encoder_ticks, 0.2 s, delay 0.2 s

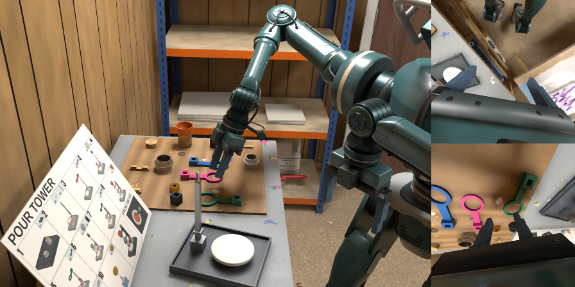R joints 15 110 -38 129 -108 44 -118, 357 -422 81, 38 -6 -92, 33 94 8, 44. L joints 97 18 -82 110 -80 97 -87, 352 7 198, 0 0 -100, 0 100 0, 110. Torso joints 398. Base. Camera 1018 411 754, -54 -69 -49, -79 61 1
2214,3301,1617,3521,822,2553,709,44,3155,2248,1117,3294,1139,3156,1059,110,398,0,0,2048

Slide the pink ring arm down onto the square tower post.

2214,3300,1618,3521,822,2555,710,44,3155,2249,1117,3295,1139,3156,1059,110,398,0,10,2034
